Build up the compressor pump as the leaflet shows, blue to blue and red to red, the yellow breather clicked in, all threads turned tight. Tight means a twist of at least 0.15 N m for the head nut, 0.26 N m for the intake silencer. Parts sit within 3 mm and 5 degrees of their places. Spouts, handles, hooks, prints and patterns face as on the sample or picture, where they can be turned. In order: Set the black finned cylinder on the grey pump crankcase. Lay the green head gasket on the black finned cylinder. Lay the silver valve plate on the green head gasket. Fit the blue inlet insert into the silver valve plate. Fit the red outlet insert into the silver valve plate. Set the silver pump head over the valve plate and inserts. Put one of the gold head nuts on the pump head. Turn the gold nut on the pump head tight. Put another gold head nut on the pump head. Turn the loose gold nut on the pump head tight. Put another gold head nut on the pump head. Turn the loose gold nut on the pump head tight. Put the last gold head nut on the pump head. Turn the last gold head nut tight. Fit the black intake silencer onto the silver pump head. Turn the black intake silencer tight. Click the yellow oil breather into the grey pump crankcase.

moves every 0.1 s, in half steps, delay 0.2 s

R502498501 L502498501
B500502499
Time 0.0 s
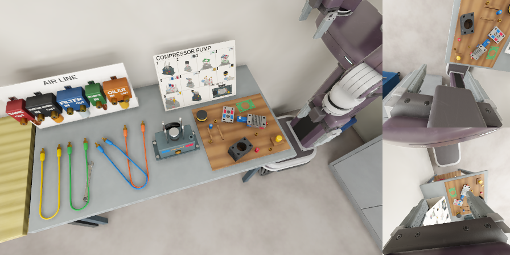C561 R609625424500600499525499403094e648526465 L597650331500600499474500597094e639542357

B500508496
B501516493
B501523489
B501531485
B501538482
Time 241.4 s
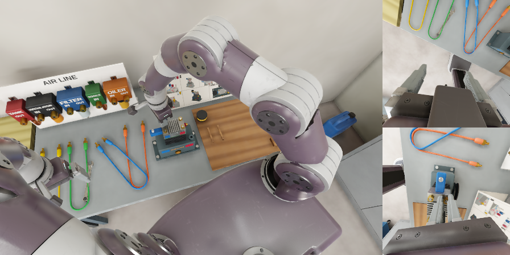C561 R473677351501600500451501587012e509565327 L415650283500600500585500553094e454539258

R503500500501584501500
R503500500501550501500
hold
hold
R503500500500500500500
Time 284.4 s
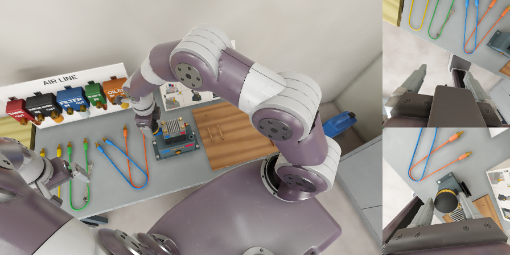C561 R463673344500600500509500600061e506565321 L415650283500600500585500553094e454539258

R503500497500464500500
R501498499500432500500
R503498500499408499500
R503498500499394499500
R503498500499390501500
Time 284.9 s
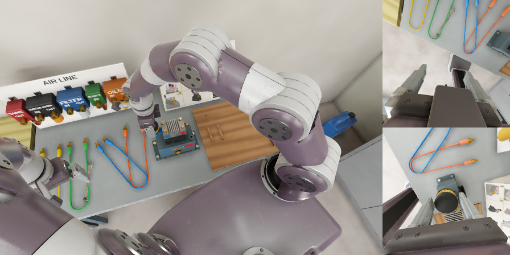C561 R463673344500600500474500597061e506565320 L415650283500600500585500553094e454539258

R503498500499390501500
R504498499499390499500
R504498499499390499500
R503498500500388500500
R503498500500388500500
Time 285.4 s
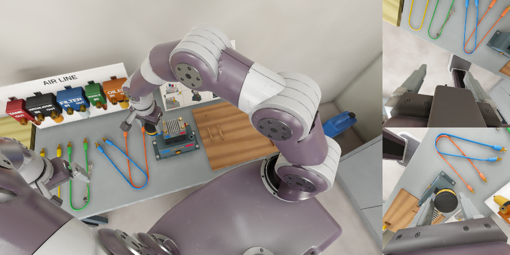C561 R463673344500600500404500527061e506565321 L416650283500600500585500553094e454539258

R503498497499388499500
R504498499499390499500
R503500500499390501500
R503500500499388501500
R503498500500390500500
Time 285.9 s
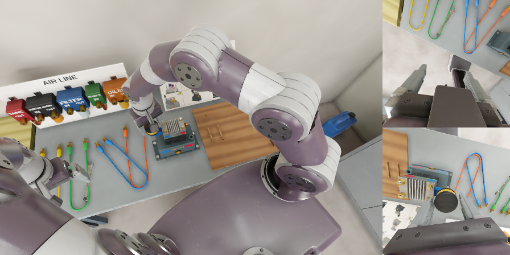C561 R463673344500600500429500430061e506565320 L415650283500600500585500553094e454539258

R503498500500390500500
R503498500499390499500
R504498499499390499500
R503498500500390500500
R503498500500390500500
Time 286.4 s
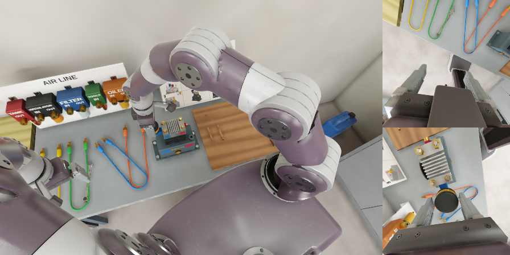C561 R463673344500600500525500403061e506565321 L416650283500600500585500553094e454539258

R501498499500390500500
R501498499500390500500
R503498500500388500500
R503498500499392501500
R503498500499402501500
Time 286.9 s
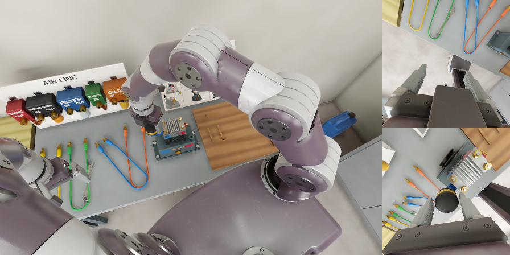C561 R463673344500600500596500473061e506565321 L415650283500600500585500553094e454539258

R504498499500416500500
R504500499500450500500
R501500499500482500500
R503498500
R503498500500500500493
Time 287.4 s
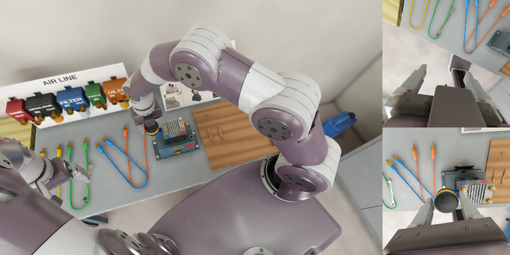C561 R463673344500600500591500542061e506565321 L416650283500600500585500553094e454539258

hold
R503498500500502500493
hold
R501498499500506500493
R501498499500536500500
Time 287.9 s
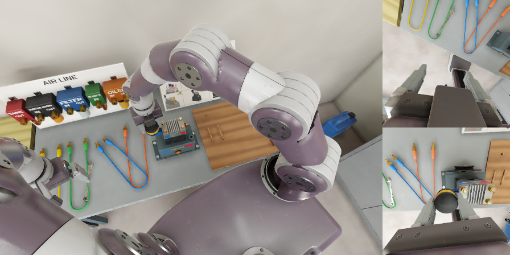C561 R463673344500600500591500542051e506565321 L416650283500600500585500553094e454539258

R501498499501568501500
R501498499501592501500
R501498499501604501500
R501498499501610501500
R501498499501612501500
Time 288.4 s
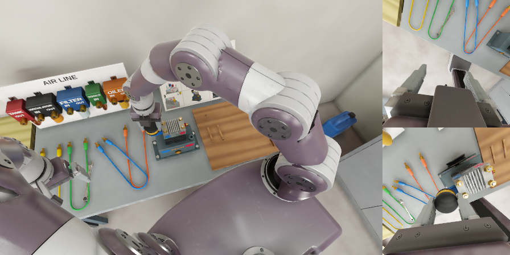C561 R463673344500600500599500488051e506565321 L416650283500600500585500553094e454539258

R501498499503612500500
R501498499503612500500
R501498499503612500500
R501498499501610501500
R500498500503610500500
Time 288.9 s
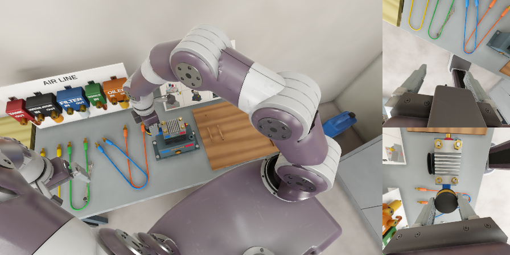C561 R464673344500600499539499408051e506565321 L416650283500600500585500553094e454539258

R500498500503610500500
R500498500504612501500
R500498500504612501500
R500498500504610499500
R501498501504610499500
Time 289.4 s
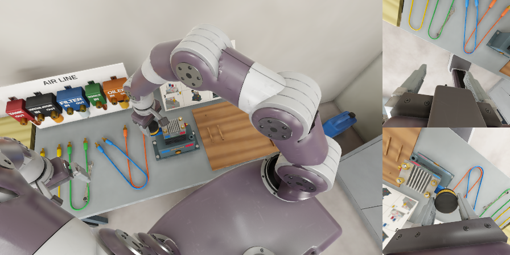C561 R464673343500600498440499420051e506566321 L416650283500600500585500553094e454539258

R501498501504610499500
R501498501503610497500
R501498501503612497500
R501498501503610497500
R501498501501610496500
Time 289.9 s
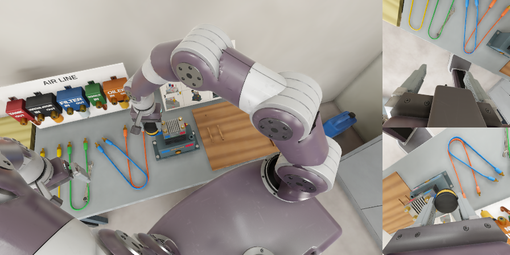C561 R463673343499600499401499511051e506565321 L416650283500600500585500553094e454539258

R501498501500612497500
R503498500500610497500
R503498500500608497500
R503498500499600499500
R503498500500584500500
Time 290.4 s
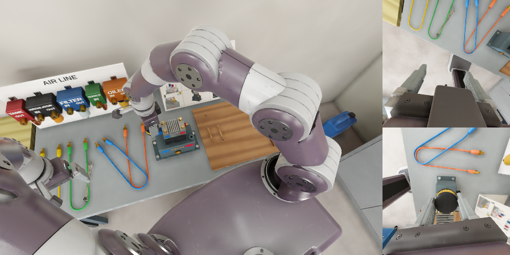C561 R463674343499600500459500591051e506566321 L415650283500600500585500553094e454539258

R503498500500550500500
R503498500500518500500
hold
hold
R503498500500500500510
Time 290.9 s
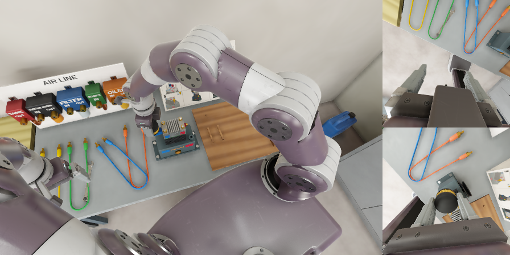C561 R463674344500600500509500600051e506566321 L415650283500600500585500553094e454539258

hold
hold
hold
R504498499500496500500
R504498499500474500500
R504498499500448500500
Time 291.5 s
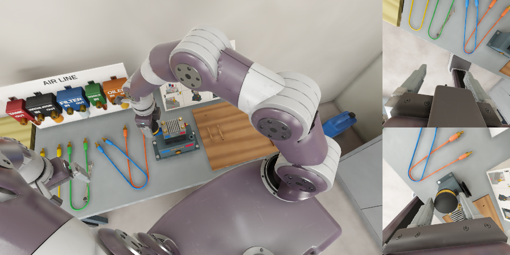C561 R463674344500600500509500600061e506566321 L415650283500600500585500553094e454539258

R501498499499420499500
R501498499499400499500
R503498500500392500500
R503498500499390501500
R504498499497390500500
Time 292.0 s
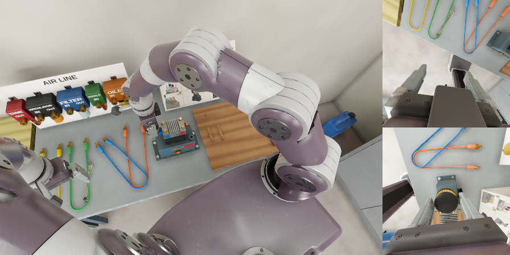C561 R463673344501600500454500589061e506566321 L415650283500600500585500553094e454539258

R504498499500390500500
R503498500500390500500
R503498500499390499500
R503498500499390499500
R503498500500390500500
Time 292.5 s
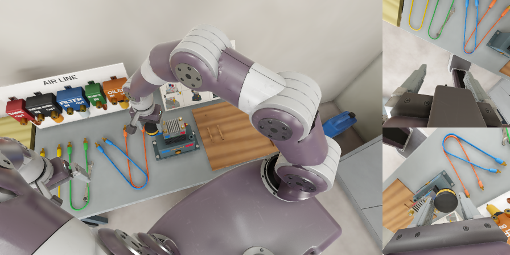C561 R463673344500600500400500506061e506565321 L416650283500600500585500553094e454539258

R504500499499390501500
R504500499500390500500
R503498500500392500500
R503498500499390499500
R503498500499390499500
